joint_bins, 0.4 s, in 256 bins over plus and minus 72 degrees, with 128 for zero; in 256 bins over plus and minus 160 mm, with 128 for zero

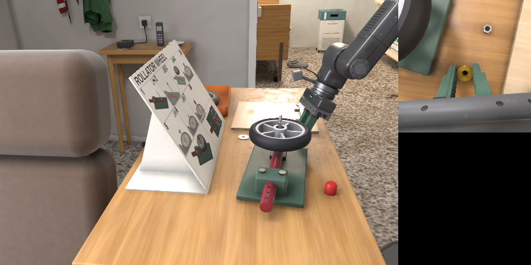R joints 3 39 105 0 11 0, 554 -95 29, 42 -2 -91, -6 -100 0, 24. Torso joints 427. Camera 952 790 457, -12 -91 -41, -99 15 -4

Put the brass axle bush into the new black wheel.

128 125 128 128 132 129 0 128
